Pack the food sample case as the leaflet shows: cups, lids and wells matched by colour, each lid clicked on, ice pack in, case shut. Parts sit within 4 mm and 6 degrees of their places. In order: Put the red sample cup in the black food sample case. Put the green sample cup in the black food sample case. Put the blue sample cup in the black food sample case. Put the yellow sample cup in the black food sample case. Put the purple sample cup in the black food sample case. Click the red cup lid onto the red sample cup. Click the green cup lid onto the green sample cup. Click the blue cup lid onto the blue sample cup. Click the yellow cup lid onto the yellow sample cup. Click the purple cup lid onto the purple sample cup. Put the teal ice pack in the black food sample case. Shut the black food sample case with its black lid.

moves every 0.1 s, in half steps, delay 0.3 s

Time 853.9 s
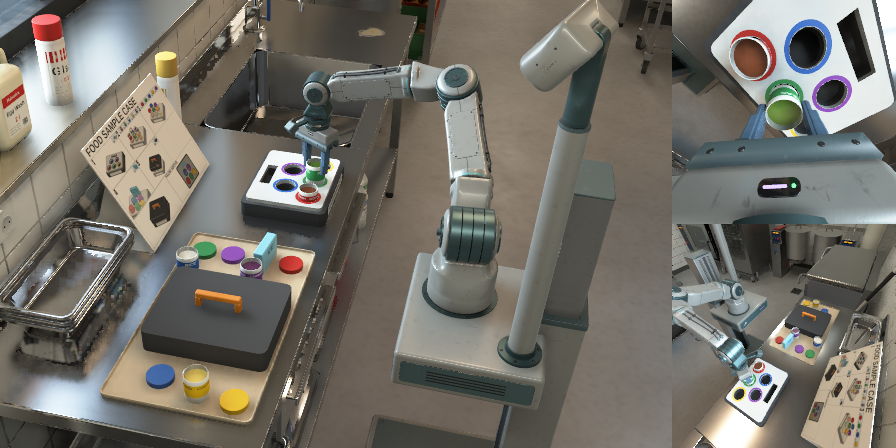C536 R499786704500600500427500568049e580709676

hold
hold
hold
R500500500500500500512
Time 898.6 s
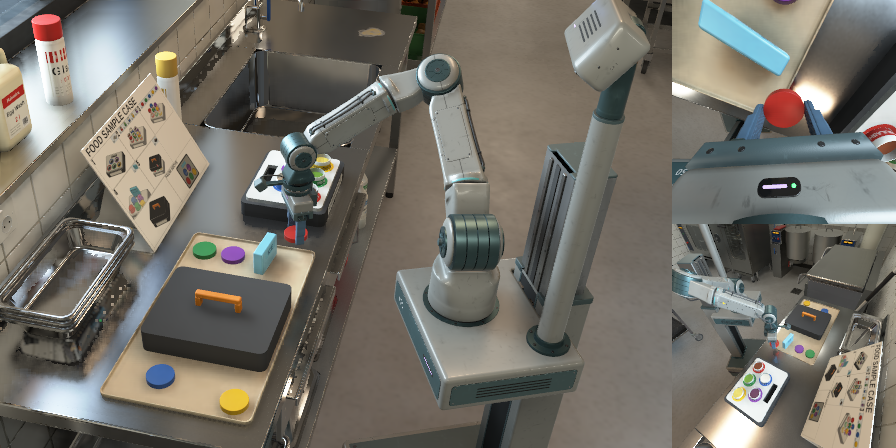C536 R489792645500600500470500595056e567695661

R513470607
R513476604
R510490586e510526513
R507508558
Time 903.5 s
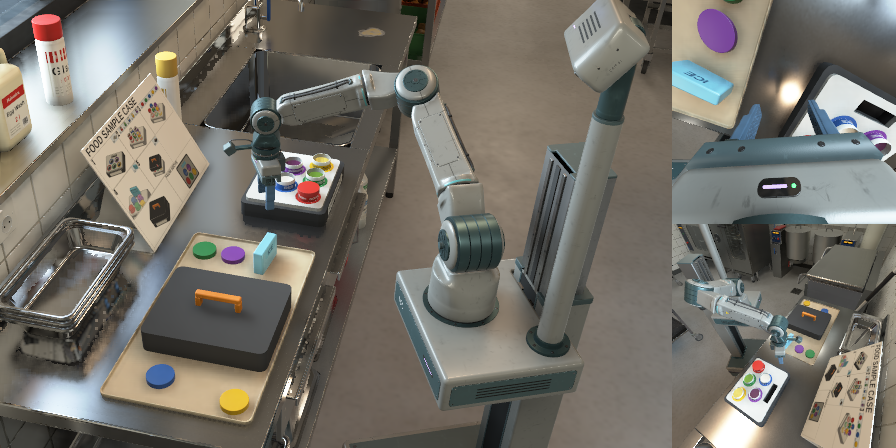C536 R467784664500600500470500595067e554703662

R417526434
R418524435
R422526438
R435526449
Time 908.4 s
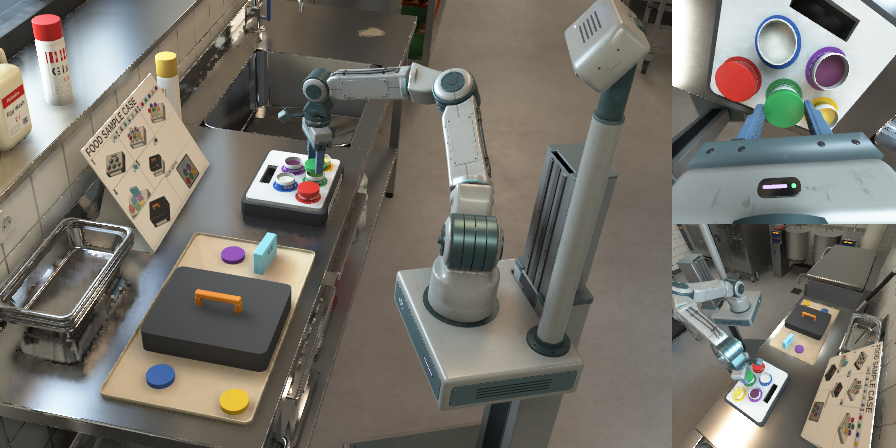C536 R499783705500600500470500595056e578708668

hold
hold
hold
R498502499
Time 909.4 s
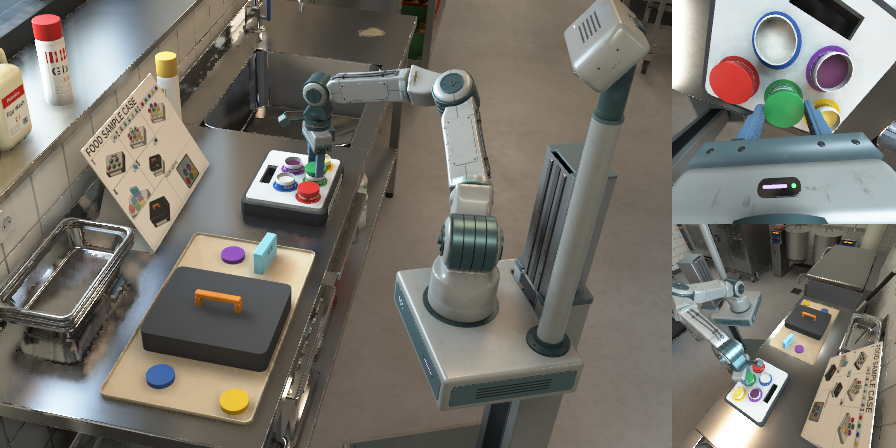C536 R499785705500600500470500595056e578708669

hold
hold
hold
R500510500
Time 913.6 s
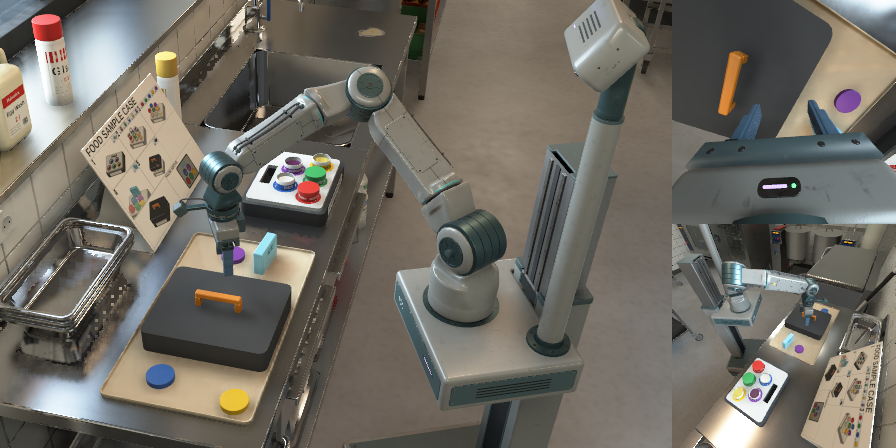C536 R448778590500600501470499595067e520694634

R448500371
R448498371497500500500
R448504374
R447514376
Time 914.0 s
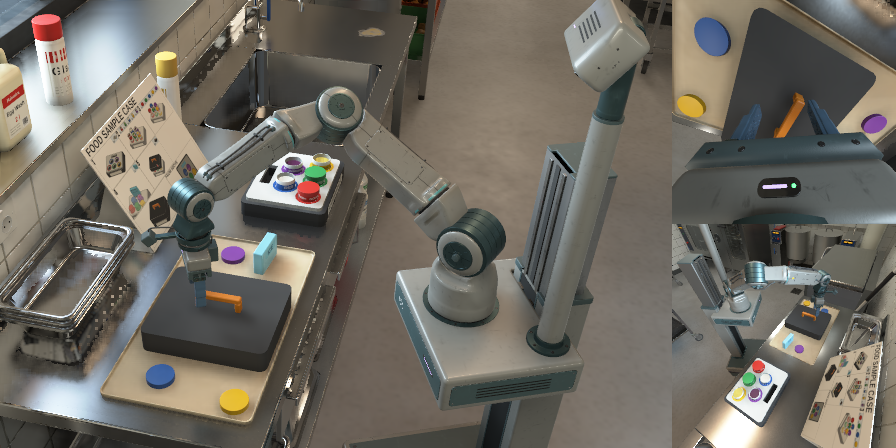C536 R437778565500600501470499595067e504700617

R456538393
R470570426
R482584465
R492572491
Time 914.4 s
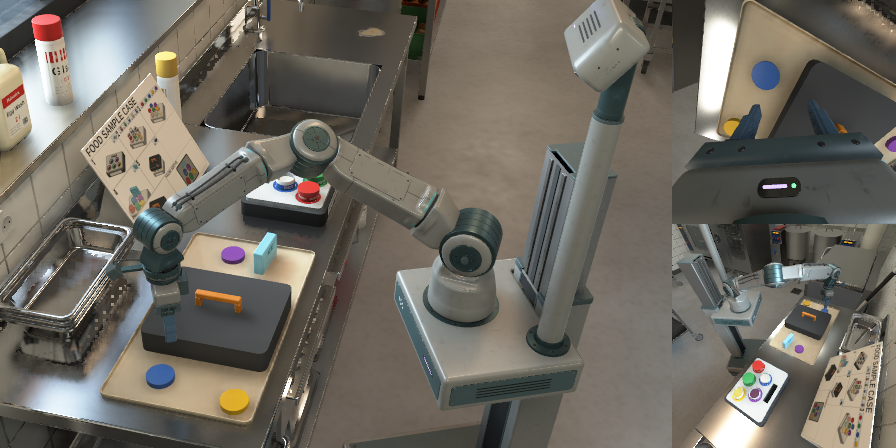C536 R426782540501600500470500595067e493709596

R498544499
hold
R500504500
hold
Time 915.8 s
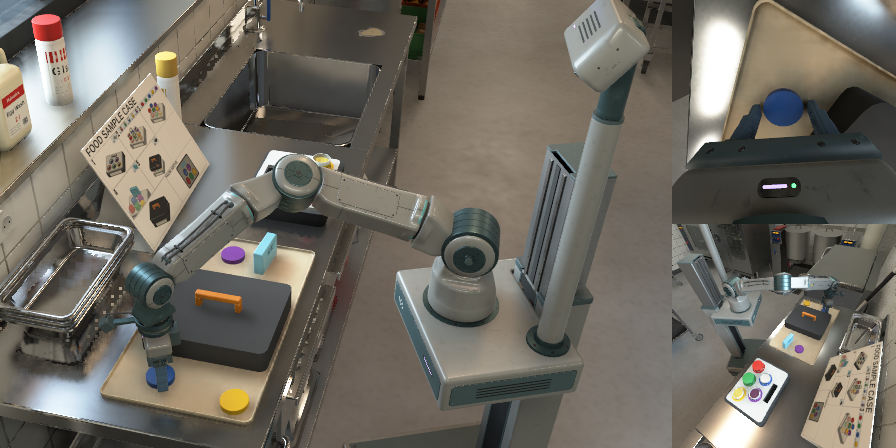C536 R424804536500600500470500595067e488721592

R500500500500500500460
R500500500500500500460
R500500500500500500460
R501500498500500500490
R500484500500500500490
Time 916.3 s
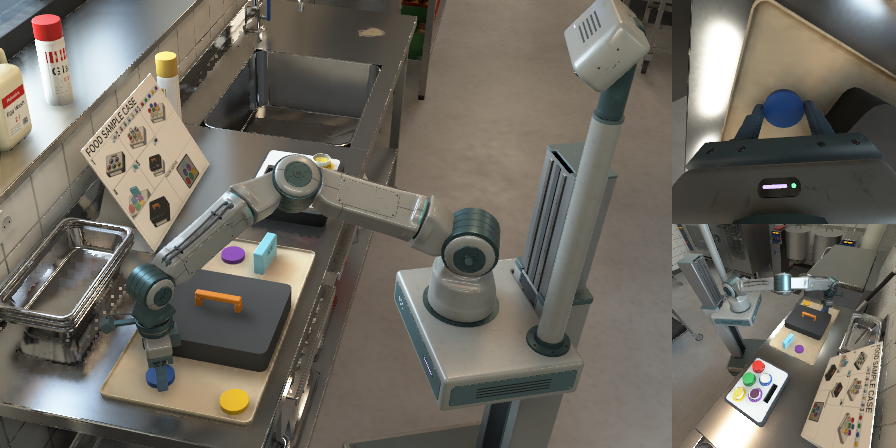C536 R424804536500600500470500595056e488721592

R500458500500500500490
R502424507
R508394519
R516394550
R528418588
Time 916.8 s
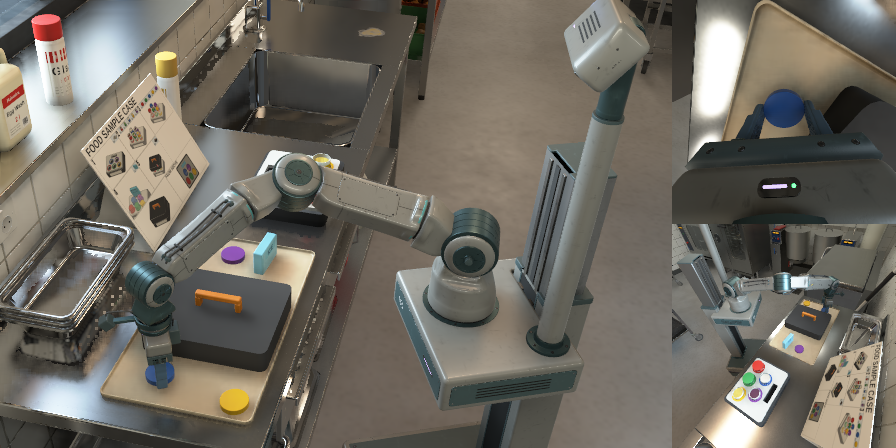C536 R424799536500600500470500595056e489718593

R536454617
R540480631
R541494632501500498500
R543502634
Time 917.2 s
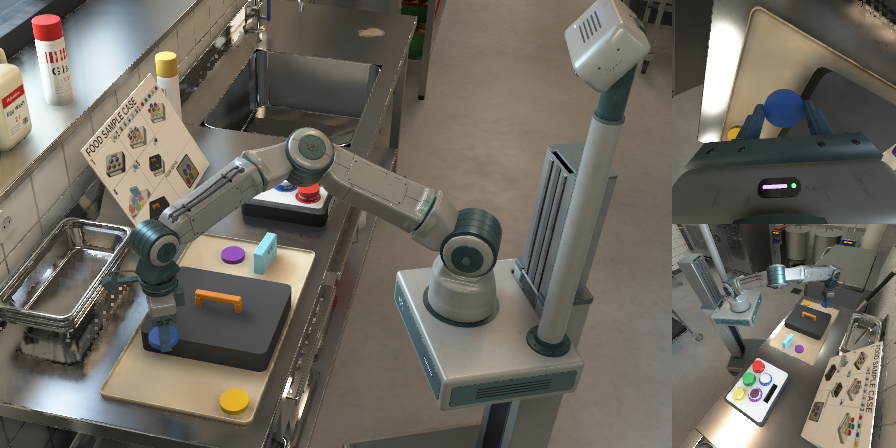C536 R428780548500600500470500595056e497705606

R543500634
R543500634
R543500634
R543502634
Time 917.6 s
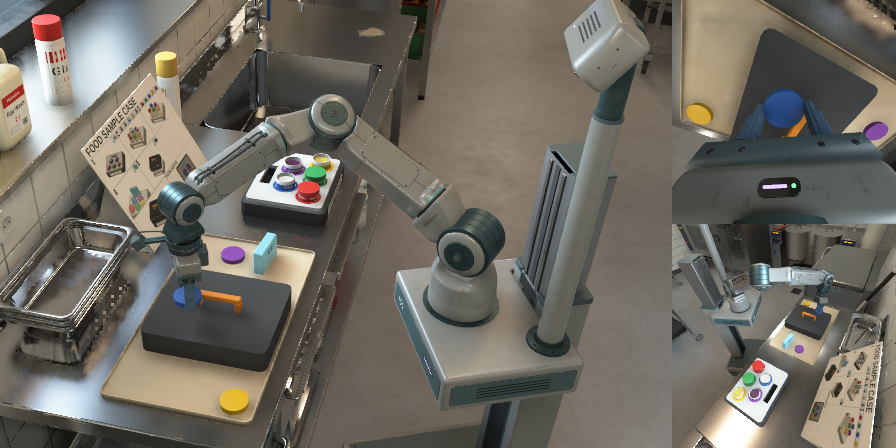C536 R436779571500600500470500595056e506700621

R543500634
R541500632
R540500634
R540502634
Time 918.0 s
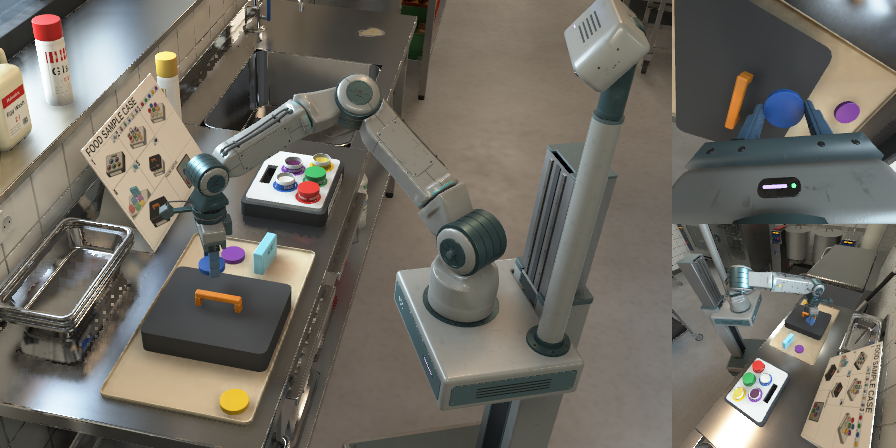C536 R447779601500600500470500595056e524696641

R543500634
R543500634502500501500
R543500634
R542500635
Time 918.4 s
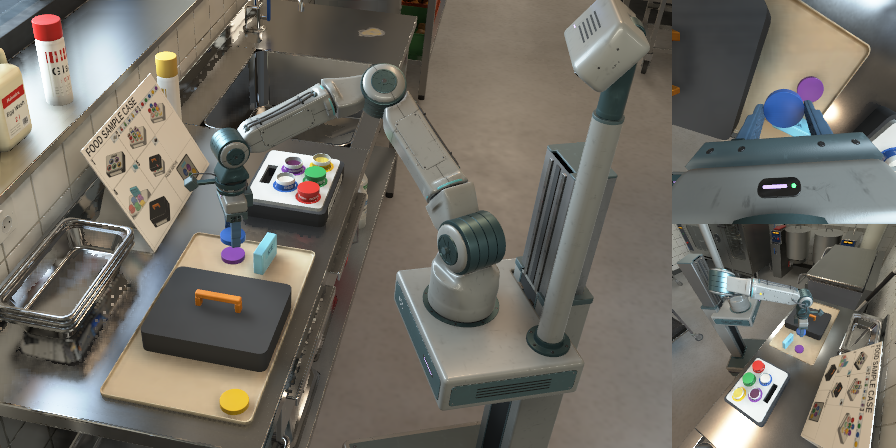C536 R455779627500600499470501595056e539697652

R541500632501500498500
R541500632
R541500632
R543500634
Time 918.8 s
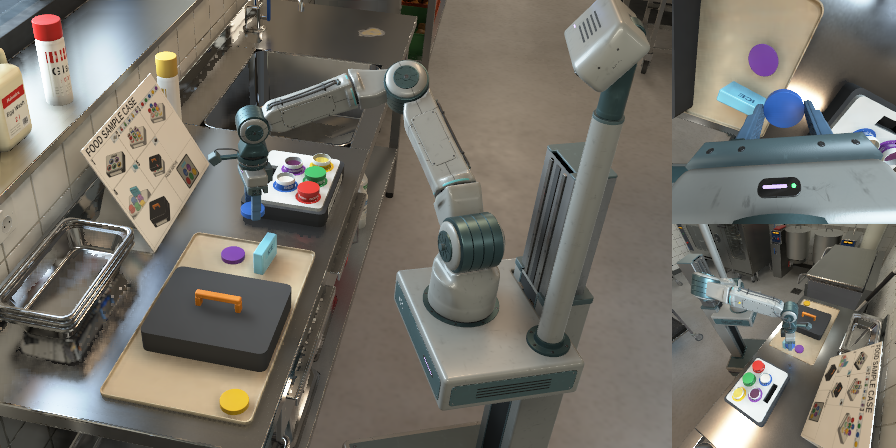C536 R465779654500600500470500595056e551699659

R541504630
R540508621
R529516597
R519524562
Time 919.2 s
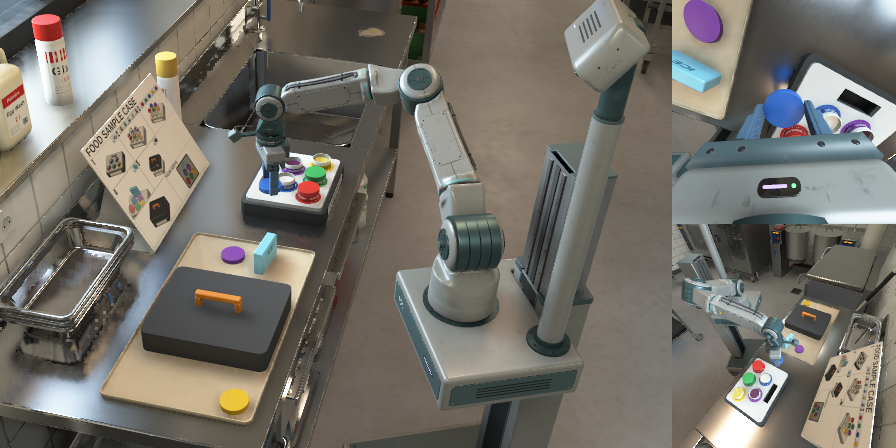C536 R474779681500600499470501595056e559704664

R507524529
R502514510
hold
hold
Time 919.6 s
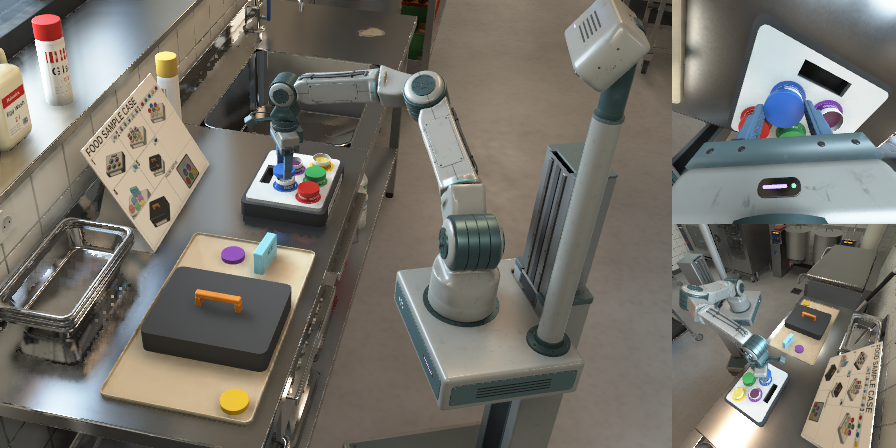C536 R479783698500600500470501595056e561710667

hold
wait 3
R501502498
R503504497
R503506497
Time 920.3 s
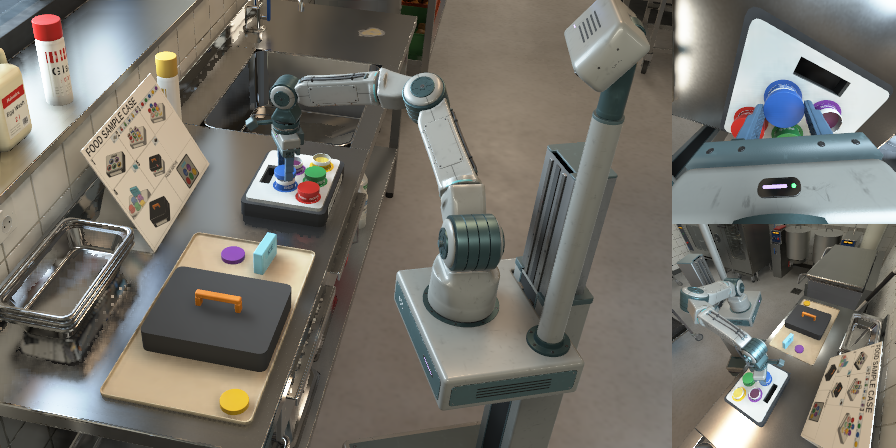C536 R479784698500600500470500595056e561710668

R501508498
R500510500
R500510500
hold
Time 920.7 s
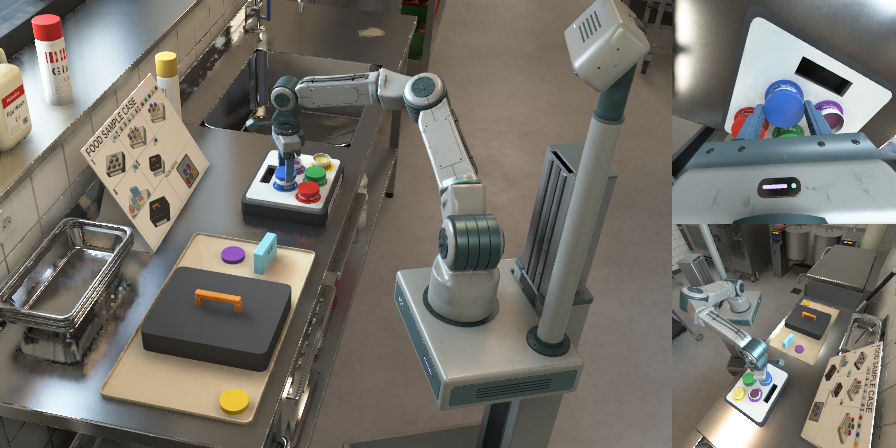C536 R480785698500600500470500595056e561710668

hold
hold
R500510500
R500520500
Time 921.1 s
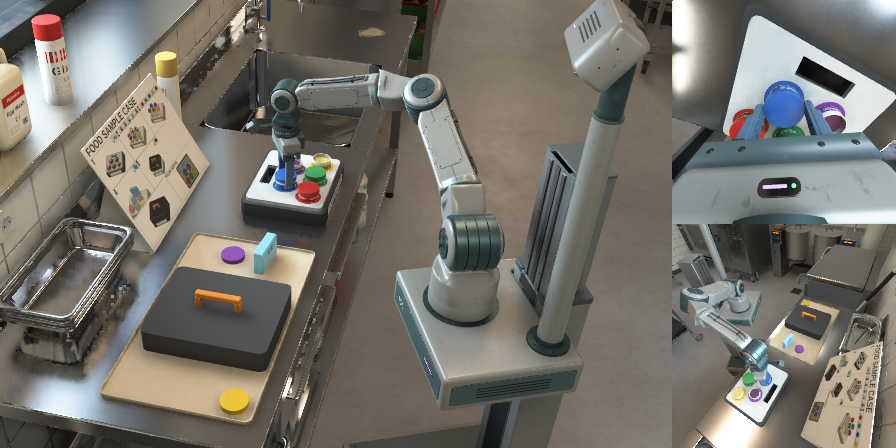C536 R480786698500600500470500595056e561711668

R500524500
R500520500
R500522500
R500520500
R499508502
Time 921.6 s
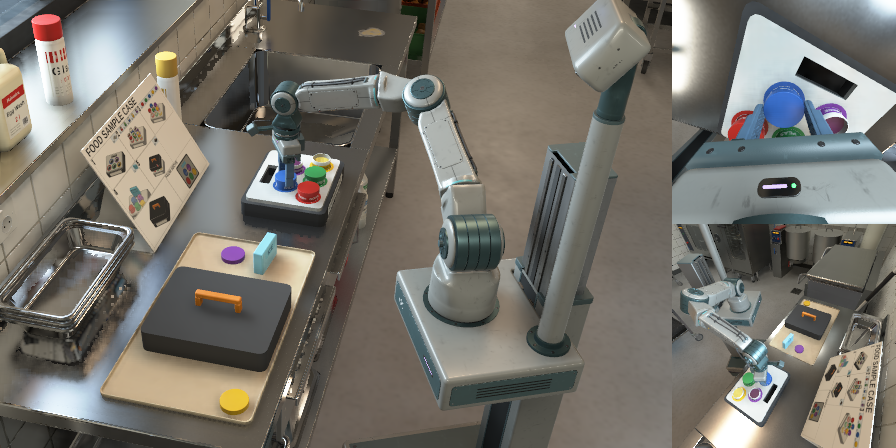C536 R480788698500600500470500595056e561712668

R500498500
R500496500
hold
hold
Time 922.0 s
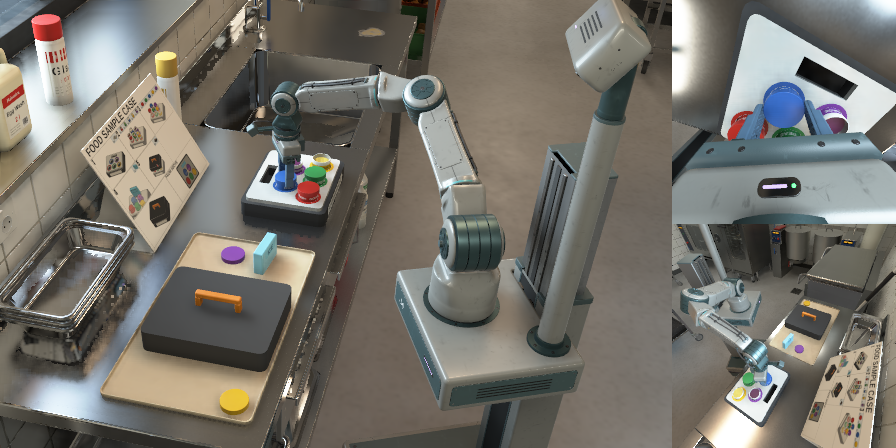C536 R480788698500600500470500595056e561712668

hold
R500498500500500500511
hold
hold
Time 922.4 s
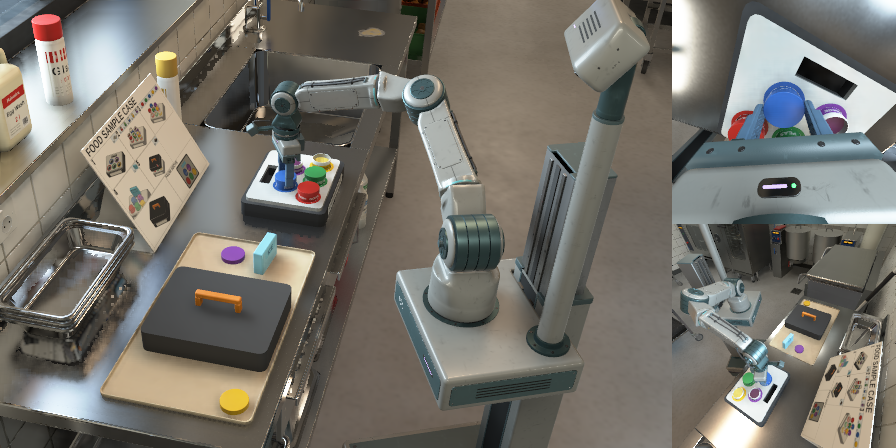C536 R480788698500600500470500595056e561711668

hold
R500496500
R500472497
R499450486
R494448441502498501500
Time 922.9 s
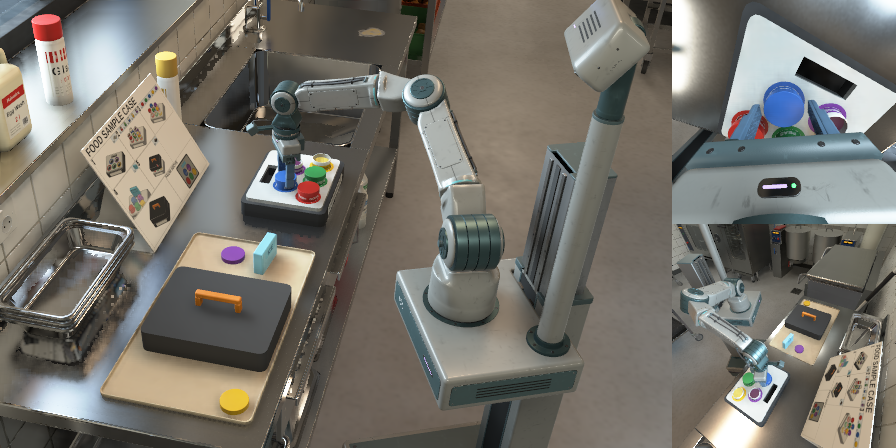C536 R480788698500600500470500595067e561711668

R492468393500496500500
R489484362500494500500
R489494356500494500500
R489500356498494499500
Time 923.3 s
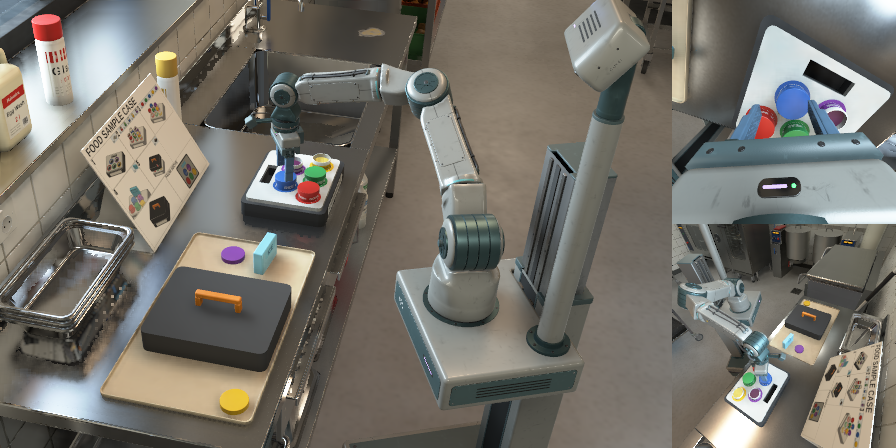C536 R479780691500600500469499595067e562707666

R490502355498494499500
R489502353498494499500
R489500353500494500500
R487500355499494502500
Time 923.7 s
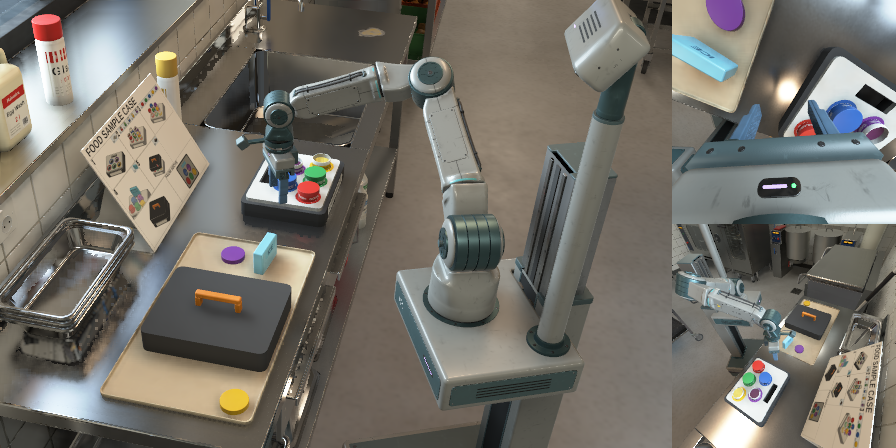C536 R476778659500600501465499594067e561696660

R489500356497492500500e455484470
R489500356e447486467
R489500356498494499500e439486460
R489500356500494500500e436484452
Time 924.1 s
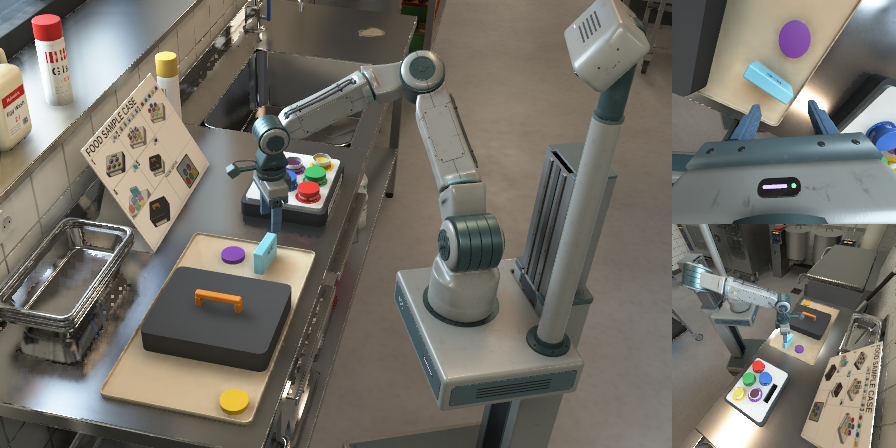C536 R473778629500600501461499592067e553690653

R489500356500492500500e431488448
R489500356e428492443
R489500356497494500500
R490500355497494500500
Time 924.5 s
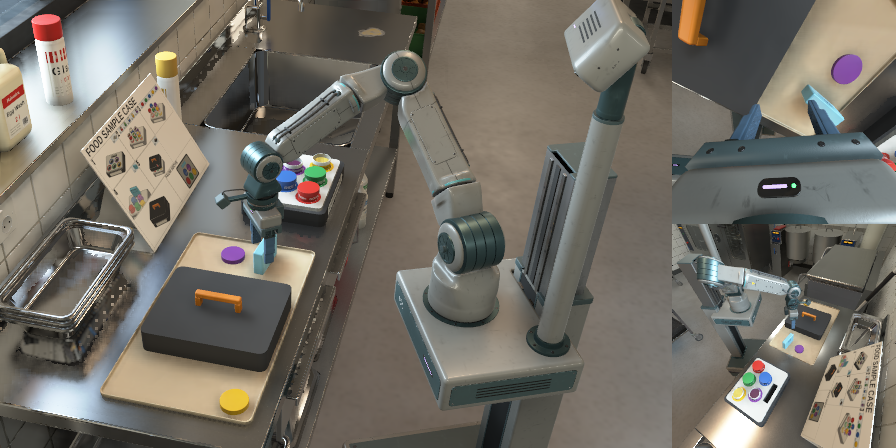C536 R470778601500600501457499590067e539687644

R489498356500492500500
R489498356500494500500
R489500356500494500500
R490500357497494500500
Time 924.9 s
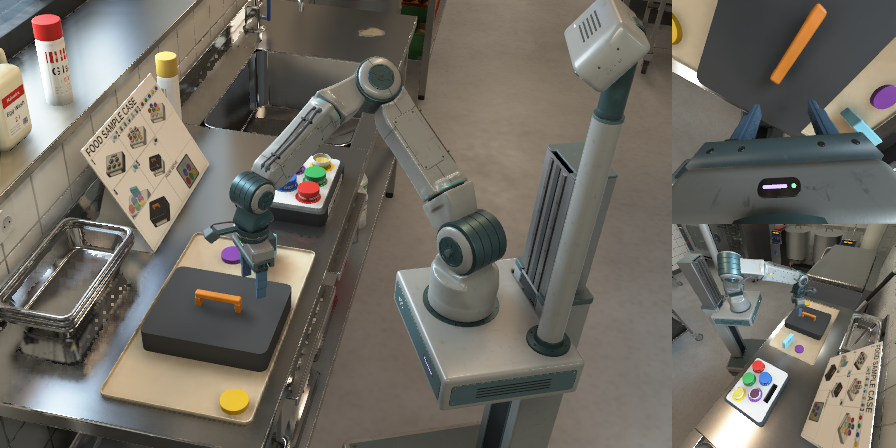C536 R467778572500600500453500588067e524686630

R489500356497494500500
R490506357499494502500
R490520365500494500500
R493552396
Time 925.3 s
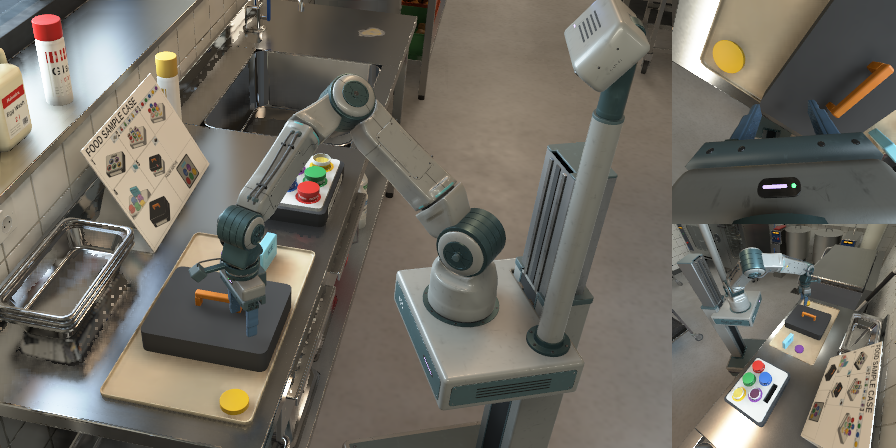C536 R464778543500600500449500586067e510689612

R493580432499496502500
R497582472499498502500
R499562492
R499532502
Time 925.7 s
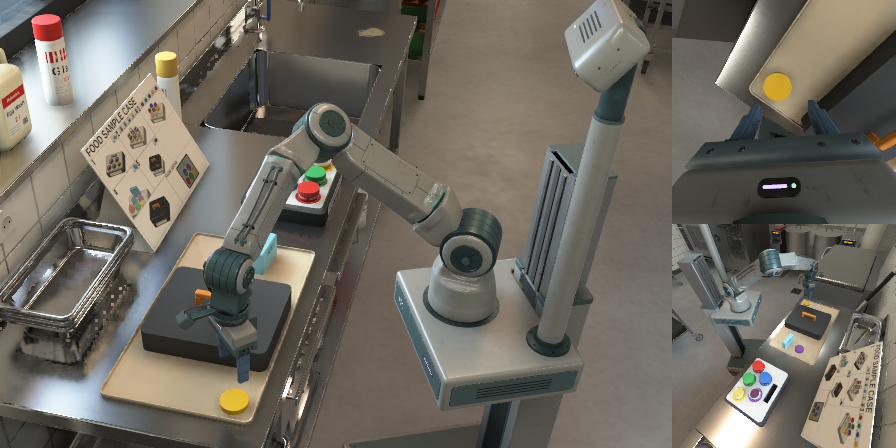C536 R462788521500600501447500585067e499697595

hold
hold
hold
R500500500
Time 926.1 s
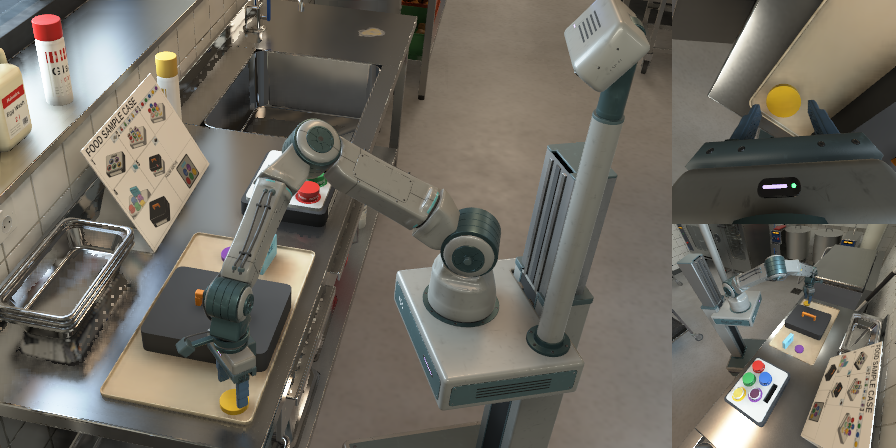C536 R462796520500600500446500584067e496702593

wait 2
R502510501500500500496
R504520501
R504528501
R503528500
R500526500
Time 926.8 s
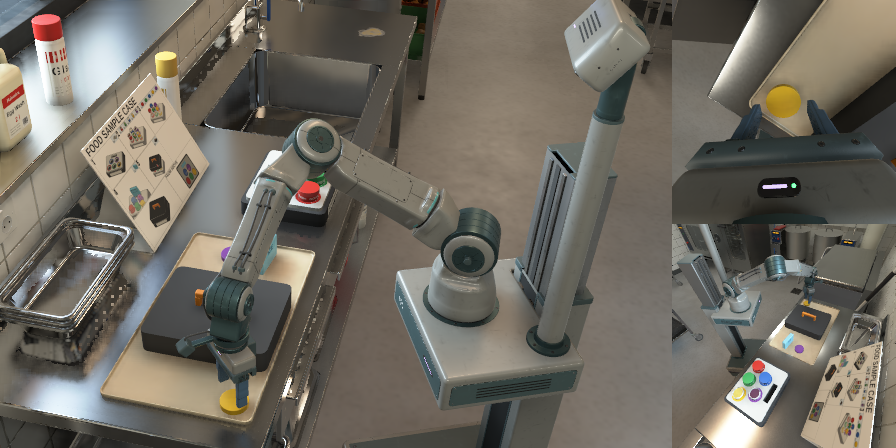C536 R462796520500600500446500584063e496702593

R500522500
R500514500
hold
hold
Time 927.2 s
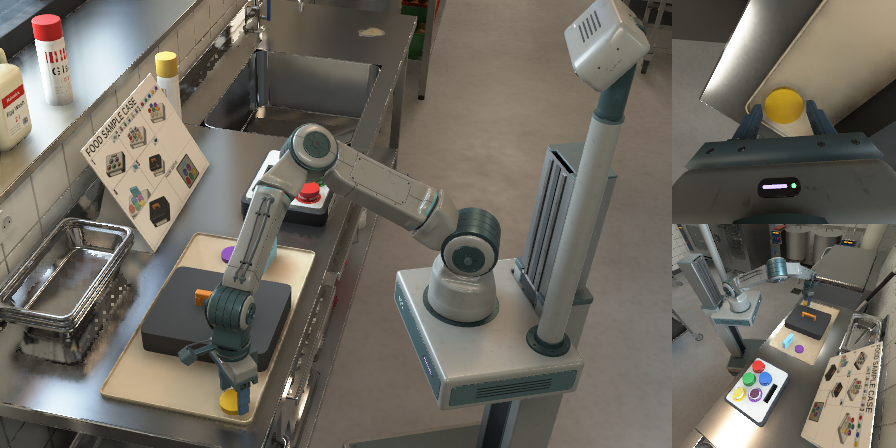C536 R463802520500600500446500584063e495704593

hold
R499500502500500500460
R499500502500500500460
R500500500500500500460
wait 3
R500500500500500500490
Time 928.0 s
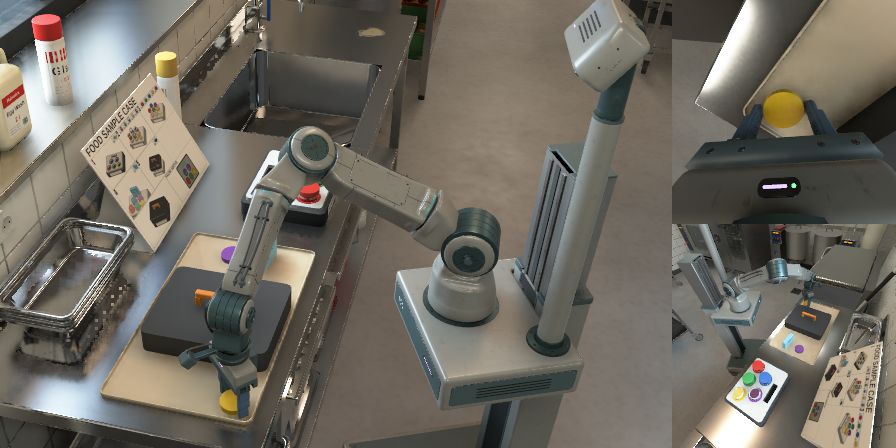C536 R463804520500600500446500584063e494705592

R500500500500500500490
R500484503500500500490
R501460508
R506434531
R512422564
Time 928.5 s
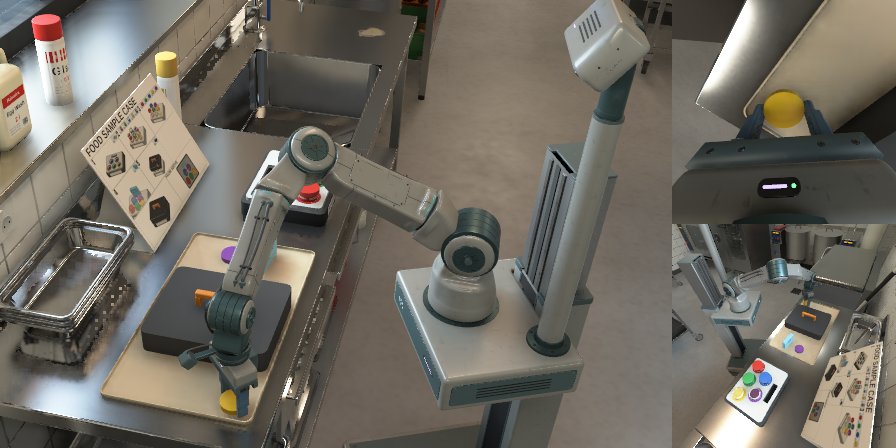C536 R463803520500600500446500584056e494705593

R518430601
R522456624501498498500
R523478636
R523490638501498498500
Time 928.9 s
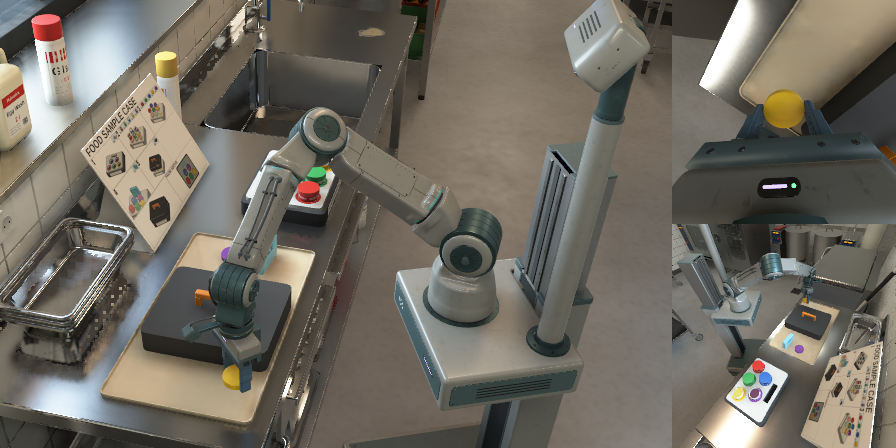C536 R465789532499600500446500584056e502695603

R523492638500498500500
R525494637
R525492637501498498500e581490590
R525492640501498498500
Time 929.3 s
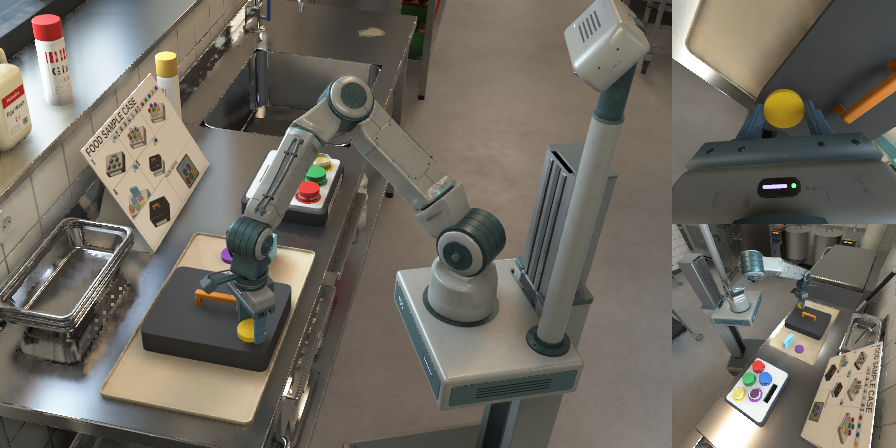C536 R469786555500600500445500584056e512690619

R523492638
R523492638
R525492637503498500500
R523492638
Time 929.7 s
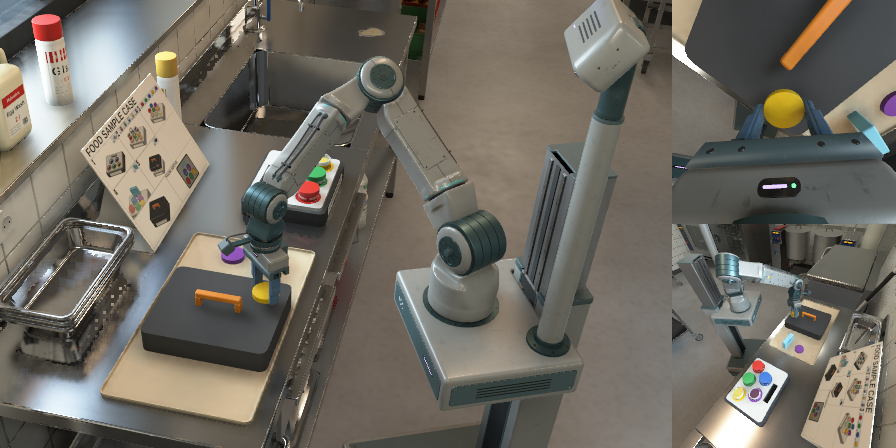C536 R476784586500600500444500583056e534687640

R523492638
R523492638500498500500
R523492638e580522545
R525492637e573524540
